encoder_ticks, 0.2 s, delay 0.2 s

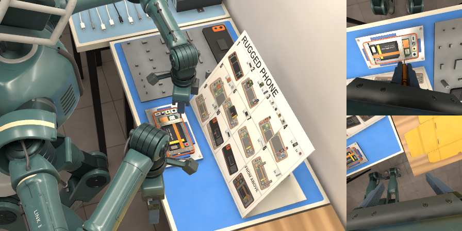R joints 102 81 -72 128 -69 111 -129, 300 -328 253, 0 0 -100, 0 -100 0, 110. L joints 85 23 -91 99 85 -88 -118, 434 45 82, 0 0 -100, 24 97 0, 12. Torso joints 350. Base. Camera 233 -949 1360, 11 60 -79, 99 -14 2
3209,2974,1224,3509,1261,3316,585,110,3019,2307,1015,3172,3019,1044,707,12,350,0,0,2048

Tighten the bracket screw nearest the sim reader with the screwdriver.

3210,2973,1225,3508,1262,3317,585,110,2999,2309,1041,3174,3004,1024,1341,0,350,0,0,2048
